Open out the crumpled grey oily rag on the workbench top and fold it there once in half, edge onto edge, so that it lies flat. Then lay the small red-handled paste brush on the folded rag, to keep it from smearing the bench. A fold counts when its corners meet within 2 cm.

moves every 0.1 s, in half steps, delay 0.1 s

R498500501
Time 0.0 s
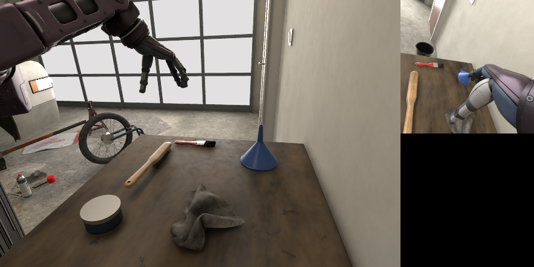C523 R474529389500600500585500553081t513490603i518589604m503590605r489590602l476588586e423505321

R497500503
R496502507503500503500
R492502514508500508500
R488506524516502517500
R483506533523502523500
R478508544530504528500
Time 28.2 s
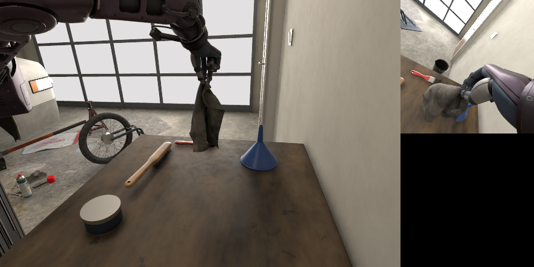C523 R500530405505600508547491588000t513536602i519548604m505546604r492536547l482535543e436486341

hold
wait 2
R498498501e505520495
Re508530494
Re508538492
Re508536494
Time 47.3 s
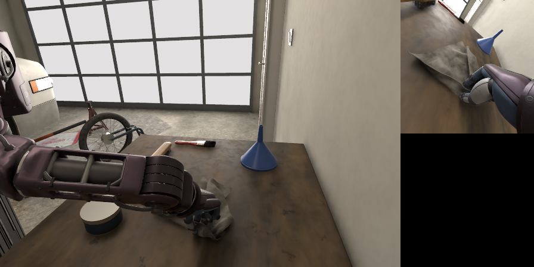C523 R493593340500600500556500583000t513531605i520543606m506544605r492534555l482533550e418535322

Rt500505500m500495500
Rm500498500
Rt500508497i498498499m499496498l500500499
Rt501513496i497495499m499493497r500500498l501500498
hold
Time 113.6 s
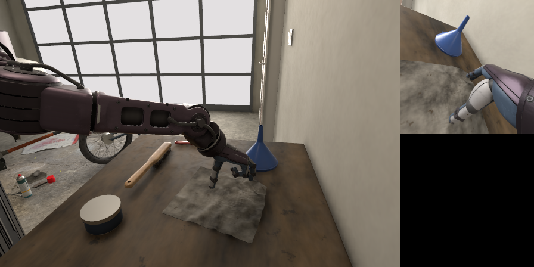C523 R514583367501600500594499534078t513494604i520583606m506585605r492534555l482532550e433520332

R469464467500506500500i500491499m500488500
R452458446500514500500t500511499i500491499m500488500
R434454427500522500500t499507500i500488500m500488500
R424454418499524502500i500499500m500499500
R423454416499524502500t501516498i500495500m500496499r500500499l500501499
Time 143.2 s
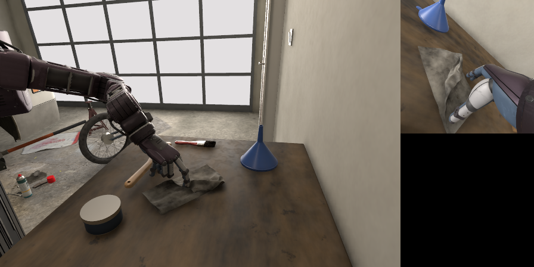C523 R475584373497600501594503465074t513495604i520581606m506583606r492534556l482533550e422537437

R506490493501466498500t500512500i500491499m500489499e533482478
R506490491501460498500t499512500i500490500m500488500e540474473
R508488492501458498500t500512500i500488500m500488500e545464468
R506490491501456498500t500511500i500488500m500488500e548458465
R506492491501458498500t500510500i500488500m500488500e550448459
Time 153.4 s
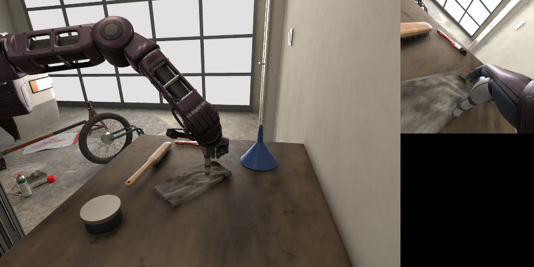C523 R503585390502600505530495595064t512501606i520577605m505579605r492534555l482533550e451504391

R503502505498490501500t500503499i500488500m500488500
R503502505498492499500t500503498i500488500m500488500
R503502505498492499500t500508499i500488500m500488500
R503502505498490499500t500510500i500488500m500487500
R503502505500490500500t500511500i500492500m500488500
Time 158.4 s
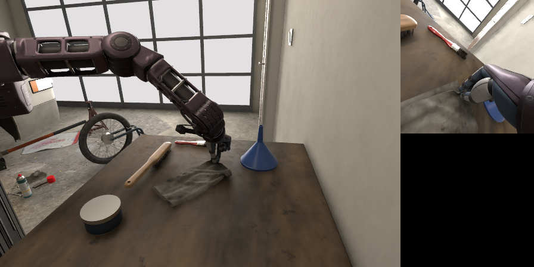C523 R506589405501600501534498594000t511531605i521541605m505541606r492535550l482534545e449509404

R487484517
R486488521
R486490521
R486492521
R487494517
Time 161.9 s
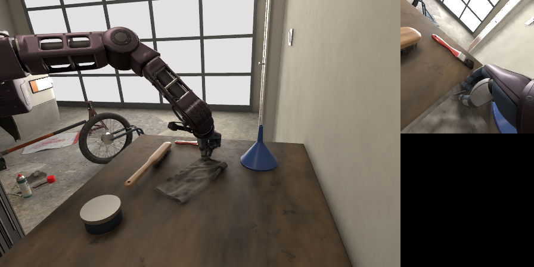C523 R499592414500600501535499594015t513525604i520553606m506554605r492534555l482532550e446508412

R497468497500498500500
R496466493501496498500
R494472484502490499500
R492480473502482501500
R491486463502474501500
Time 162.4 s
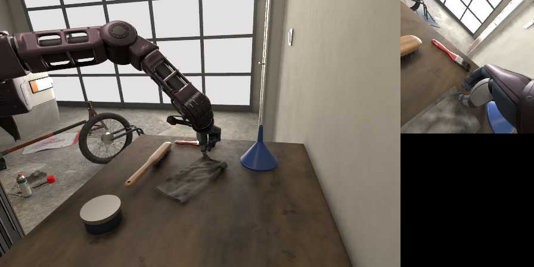C523 R499586413500600502531498595015t513525604i520553606m506554605r492534555l482533550e446504411

R490490460501472498500e514498462
R491490465501474498500e514496460
R492492473501480498500e511494464
R494494482500488500500e507496475
hold
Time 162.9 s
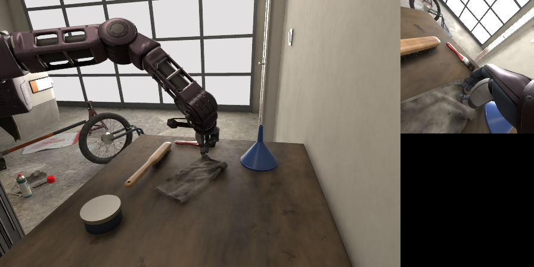C523 R498584404501600503511497599015t513525604i520553606m506554605r492534555l482533550e449503403

hold
hold
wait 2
R499512502500498500500
R503528505500496500500
R505540505500494500500
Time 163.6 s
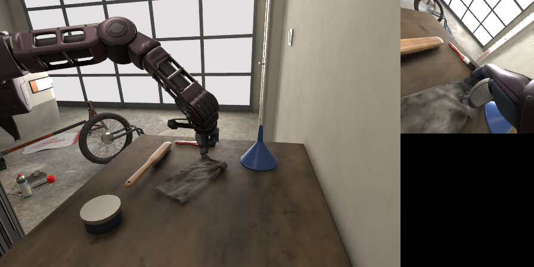C523 R498585404500600503510497599015t513525604i520553606m506554605r492534555l482533550e449505402

R505540503500494500500
R502534501
R498526501
R496516501
hold
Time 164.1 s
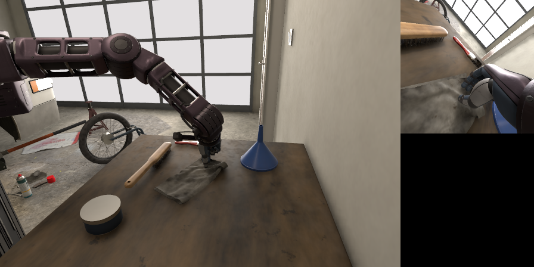C523 R499593405500600503507497600015t513525604i520553606m506553605r492534555l482533550e450512400

hold
hold
R498504508502500501500t501486501i500514500m500514500
R498504522t501471499i499530498m499529498
R499506535t501458496i498542495m499541496
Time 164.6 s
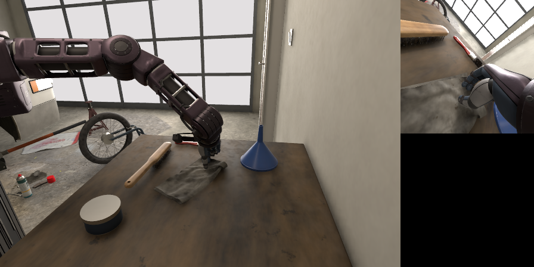C523 R499593406500600504507496600036t512518605i520566606m505566605r492534555l482533550e450513400

R500508539t502459493i499527497m499526498
R500508531t502471491i500507499m500508500
R498504522502500499500i501494503m501496502
R497500512t500497498m501495502
R497502505t499511505m500497501
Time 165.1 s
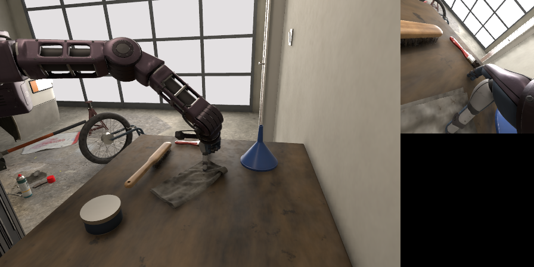C523 R499594413500600504507496600081t514475596i520588605m505588605r492534555l482533550e449514404

R497494503t499516508
R498478501t499514506m501498501
R498458501t499512505m501499501
R498444501
R498448501t500502501m500501500
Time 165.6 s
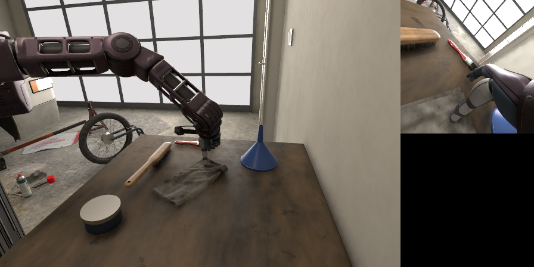C523 R499588413501600504507496600080t513493604i520587605m506586606r492534555l482533550e448509405

Rt500499500
R498490499
hold
hold
R500498494500506500500t500506500i500494500m500495499
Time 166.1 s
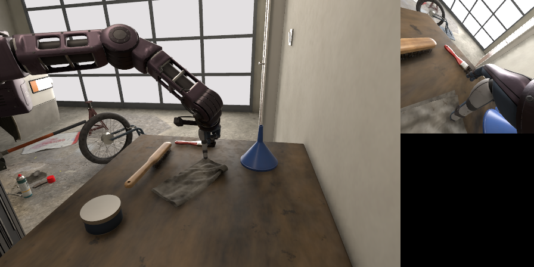C523 R500584413500600504507496600081t513493604i520587605m506586606r492534555l482533550e448506406

R502498486500512500500t500513500i500488500m500489499
R507496473500522500500t500512500i500488500m500489500
R511498464500528500500t500511500i500489500m500488500
R515498456500536500500t500512500i500488500m500488500
R518498455500538500500t500513500i500489500m500488500
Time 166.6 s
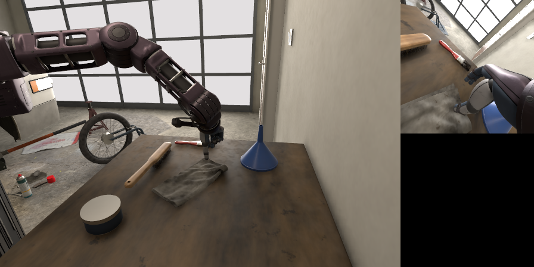C523 R502584406501600504524496597047t513509605i520569606m506570605r492534555l482533550e449505404

R518496453500540500500t500511500i500488500m500488500e507486475
R519496451500540500500t500510500i500488500m500488500e506490477
R516496453500538500500t500509500i500494500m500490500e503500490
R516498453498538499500t500504500i500494500m500495500e502510499
R515498456498536499500t500504500m500497500e501514502
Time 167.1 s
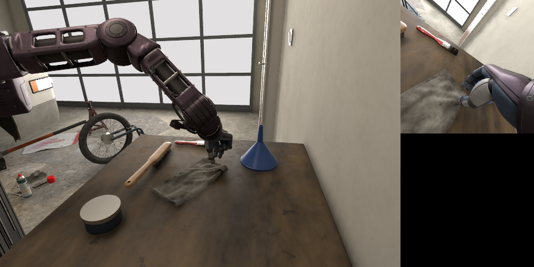C523 R507584395502600504554496584017t513524605i520555606m506554605r492534555l482533550e449504401

R514498460500534500500t501509497i500493498m499495498l500500499e501518502
R512498468501526498500t500501500i500499500m500499500
R507498479501518498500t500499500
R503498490t499497501
R499498496498504499500i500501500l500500501
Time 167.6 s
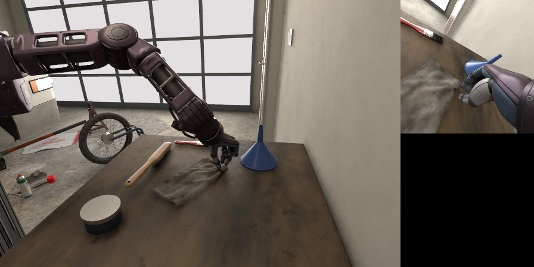C523 R510584388503600504569496572013t513526604i520552606m505552605r492534555l482533550e449506401

hold
hold
hold
R484510498500494500500
R472520495500490500500
R469530494500490500500
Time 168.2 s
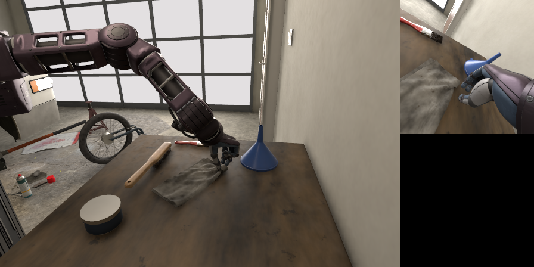C523 R509585388503600503568496573013t512526604i520552605m506552605r492534555l482533550e449507401

R474534495500492500500
R482534497500494500500
R490530497
R496518499
hold
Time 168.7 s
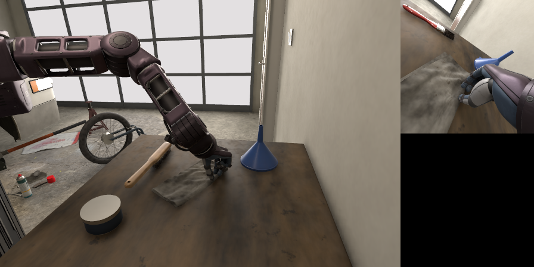C523 R505593386503600503564496577013t512526604i520552605m506552605r492534555l482533550e450512400

hold
hold
Rt501500500
R498502501
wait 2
R504504509t501486500i500512500m500512500
R513506520t501470499i500524500m500524500
R522506528499500502500t501456496i500532500m500530501
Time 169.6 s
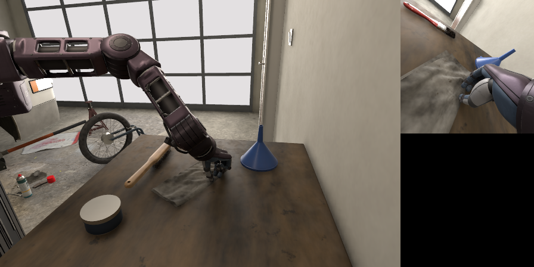C523 R505593387503600503564496577023t512522604i520558606m506558605r492534555l482533550e450512400

R523508531t502458493i500528498m500523500
R518510525t502469491i500514498
R512506518i500502499m500506499
R505504512t499506503i500498501m500506500
R502506507t499514507m499505500
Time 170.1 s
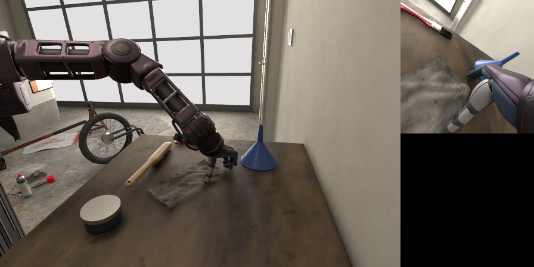C523 R510594392502600503564496577081t514476597i520587605m506584605r492534555l482533550e449515401

R501494504t499515506
R499480502t499511504m500504499
R499462502t499510503m500501499
R498444501t499504501m500498500
R495446503t500501500
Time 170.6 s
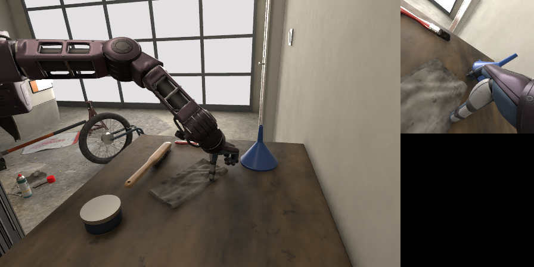C523 R510588393502600503564497577081t512494604i520587605m505588605r492534555l482533550e449511403

R496468501t500499500
hold
Rt500499500
hold
R497496503t500506500i500495500m500494500
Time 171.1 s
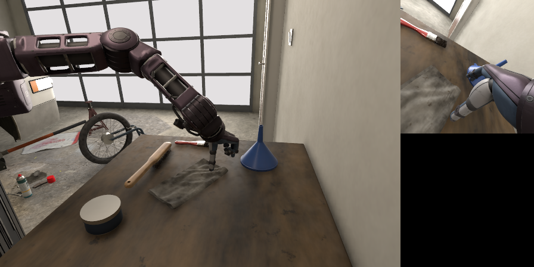C523 R510585393502600503564497577081t512493604i520587605m505587605r492534555l482533550e449508404

R489494518500496500500t500512500i500489500m500488500
R480490536498490499500t500512500i500489500m500488500
R467486564498482499500t500510500i500489500m500488500e483476543
R457480586498476499500t500513500i500489500m500488500
R448476604498472499500t500512500i500489500m500488500
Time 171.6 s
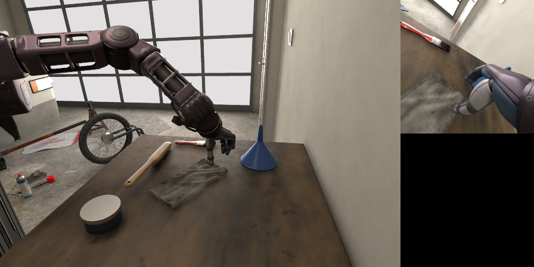C523 R507583401502600502558497581052t513507605i520572606m505571605r492534555l482533550e446504411

R445476610498472501500t500504500i500499500m500498500e463462565
R444476612498472501500t501519496i499491499m500491498r500500499l500500498e467450547
R445476610499470502500t500504499i500496499m500497499r499500500l500500499e470440529
R444476612499468502500t502520495i499487498m500488497r500501499l501500498e472440520
R447478608498470501500t500494501i501500500m500501501r500500501l501500501e476448514
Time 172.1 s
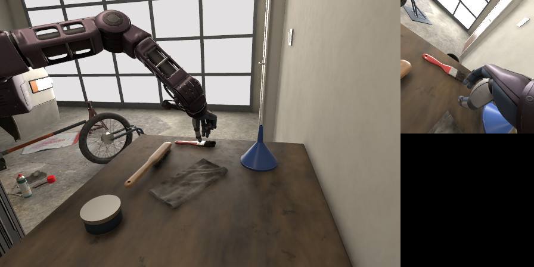C523 R494578427501600501537499593024t513524603i519560605m505560604r492533555l482533549e438493423

R454490596498474499500e478472519
R461506577500478500500l500500501e478498527
R475524547500486500500e490522524
R487534526e496528515
R494526507e502524507
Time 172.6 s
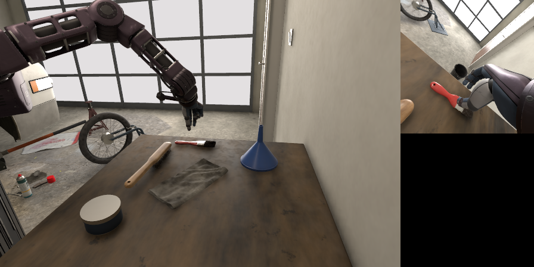C523 R486579445501600500520500598029t513519604i520561605m505561605r492534556l482533550e434492428

hold
hold
hold
R498498501
R498508501
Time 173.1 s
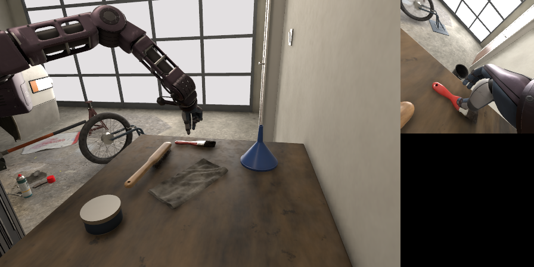C523 R485581446501600500520500598030t513518604i520561605m505561605r492533556l482533550e434493428

R496524501
R496538499500502500500
R494548498
R496546499
R496540499500500500500
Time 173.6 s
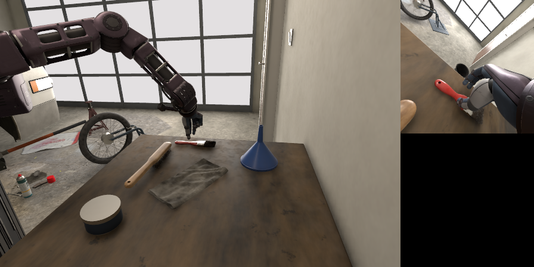C523 R485589446500600500521500598030t513518604i520561605m505561605r492533556l482533550e436500428

R496528499
hold
hold
hold
Rt500504500i500496500m500496500
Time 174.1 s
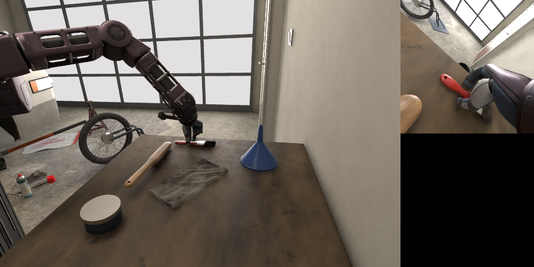C523 R485593445500600500521500598030t513518604i520561605m505561605r492533556l482533550e436503428

hold
Ri500496500m500495500
Rt500503500i500496500m500495500
Rt500503500i500496500m500495500
Ri500496500m500495500
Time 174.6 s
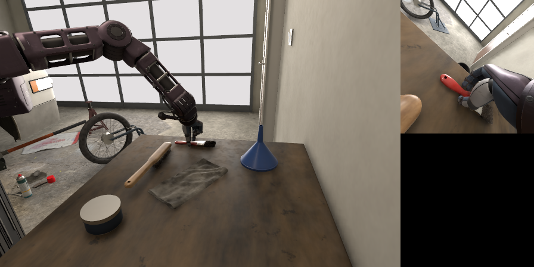C523 R485593445500600500521500598018t513523604i520554605m505554605r492533556l482533550e436503428

Rt500503500i500496500m500495500
R498500501t499498500i500496500m500501500
R498502501i500496500
Ri500495500
Rt500505499i499500499m500497499
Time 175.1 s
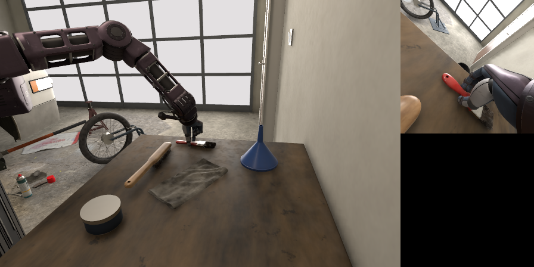C523 R485593446500600500521500598017t513521604i520549605m505553605r492533556l482533550e436503428

Rt501511498i499499499m500494498r500500498l500500499
Rt502515497i499497499m500493498l500500498
R498502499t501512497i499496499r500500497
R498502501i499495498m500494498l501500498
Rr500500498l501500498
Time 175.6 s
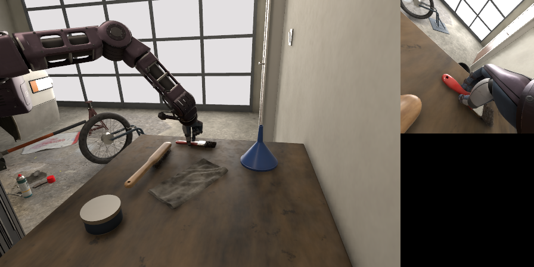C523 R485593445500600500521500598012t513526604i520550605m505551605r492533553l482533548e436503428

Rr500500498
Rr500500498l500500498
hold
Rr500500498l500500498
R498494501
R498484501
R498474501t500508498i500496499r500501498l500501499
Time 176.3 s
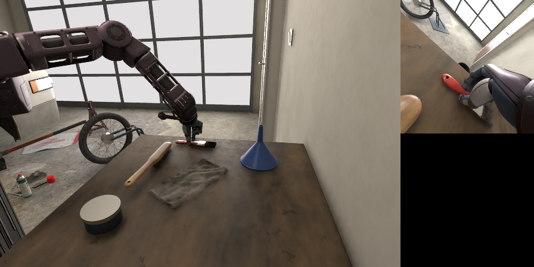C523 R485593445500600500521500598012t513525604i519549605m505550605r492533549l482533544e436502428

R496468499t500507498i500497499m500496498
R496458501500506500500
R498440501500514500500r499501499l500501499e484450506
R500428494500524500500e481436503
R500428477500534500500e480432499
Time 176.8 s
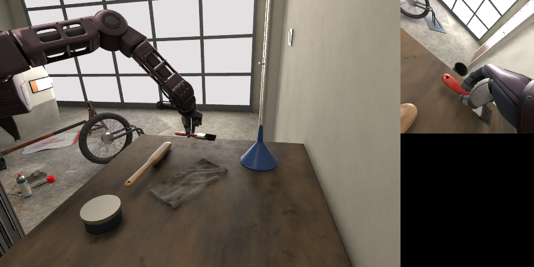C523 R485581445500600500529500596012t513525604i520549605m506551605r492535547l482535543e433493429

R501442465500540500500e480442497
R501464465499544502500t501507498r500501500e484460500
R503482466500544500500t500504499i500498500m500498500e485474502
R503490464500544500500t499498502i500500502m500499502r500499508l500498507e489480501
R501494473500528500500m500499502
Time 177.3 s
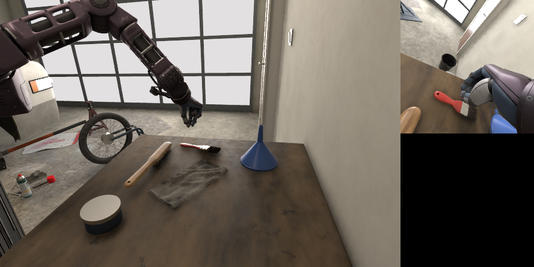C523 R486573437500600500560500580001t513533602i520546604m505546604r492535549l482534544e429483429

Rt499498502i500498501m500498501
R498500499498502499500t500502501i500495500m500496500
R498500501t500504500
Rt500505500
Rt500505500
